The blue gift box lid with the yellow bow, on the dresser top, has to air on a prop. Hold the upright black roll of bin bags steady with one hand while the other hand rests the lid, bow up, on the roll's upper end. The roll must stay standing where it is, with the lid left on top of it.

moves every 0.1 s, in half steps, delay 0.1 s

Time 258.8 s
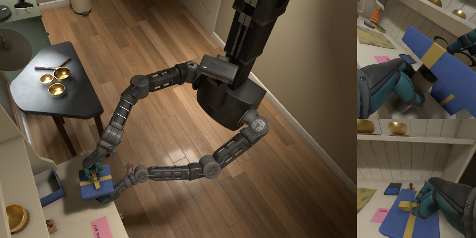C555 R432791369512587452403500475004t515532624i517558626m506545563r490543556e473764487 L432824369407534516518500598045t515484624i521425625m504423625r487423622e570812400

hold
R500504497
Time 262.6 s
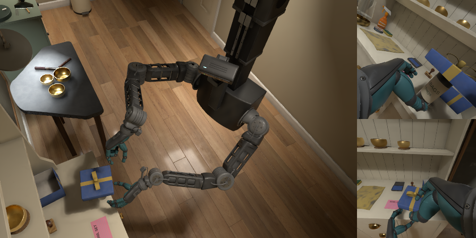C555 R458772383512586451403499475021t515521624i515572626m506543574r490540566e467755501 L453824365407534516517500599082t515501625i521405626m504405626r487404622e588821388

R502500501 L585500486
L560500490
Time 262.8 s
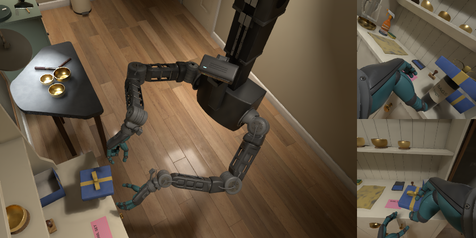C555 R458772384512586451403500475021t515521624i515572626m506543574r490540566e467755501 L463824363407534516517500599082t515502625i521405626m504405626r487404622e599824384

L529500494
L510498497
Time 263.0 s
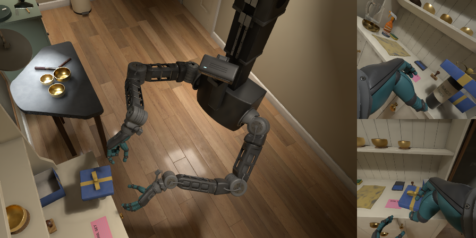C555 R458772384512586451403500475021t515521624i515572626m506543574r490540566e467754501 L468824362407534516517500598082t515502625i521405626m504405626r487404622e605825383

hold
L500500500
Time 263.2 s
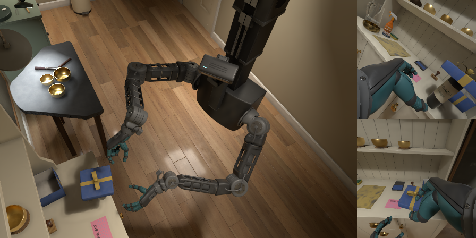C555 R458772384512587451403500475021t515521624i515572626m506543574r490540566e467754501 L469824362407534516517500598082t515502625i521405626m504405626r487404622e607825382

hold
hold
